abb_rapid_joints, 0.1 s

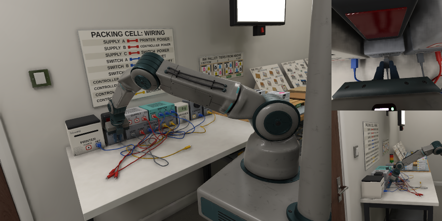R joints -35 62 -40 72 39 32 3, 778 125 36, 45 -10 -89, -21 -98 0, 15. Torso joints 480. Base. Camera -139 569 415, 73 -64 -25, -68 -73 -10
MoveAbsJ [-34.8,61.7,-40.1,72.5,39.3,32.4,3.0], vmax, fine, tool0;
g_MoveTo 14.7;
Set_torso [480.2];
Set_base [0.0,0.0,0.0];

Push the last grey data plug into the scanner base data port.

MoveAbsJ [-34.0,62.8,-40.1,70.3,39.1,33.2,3.4], vmax, fine, tool0;
g_MoveTo 0.0;
Set_base [-0.2,0.0,0.0];
